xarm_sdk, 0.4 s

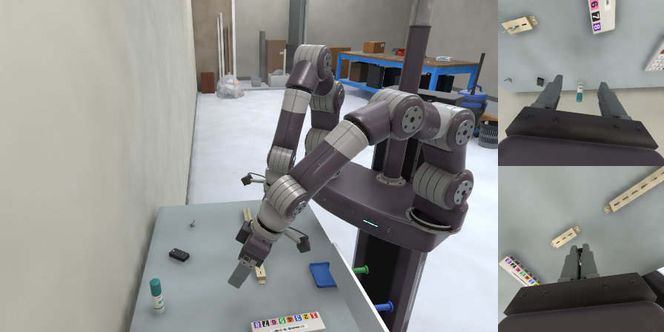R 354 -130 921, 9 -11 -99, -79 -61 -1, 9. L 545 -2 965, 26 -35 -90, 79 61 -1, 66. Base. Camera 872 458 1467, -56 -72 -41, -79 61 -1
right.set_servo_cartesian([353.7, -130.0, 921.1, -179.5, -8.3, -52.5])
right.set_gripper_position(82)
left.set_servo_cartesian([544.7, -1.9, 964.5, -179.4, 25.9, 127.9])
left.set_gripper_position(596)
base.move(0.0, 0.0, 0.0)

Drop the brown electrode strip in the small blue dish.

right.set_servo_cartesian([297.9, -31.6, 903.5, -179.8, -2.1, -46.0])
right.set_gripper_position(60)
left.set_servo_cartesian([544.9, -0.4, 964.7, -179.5, 25.1, 128.1])
base.move(0.3, 0.0, 0.0)
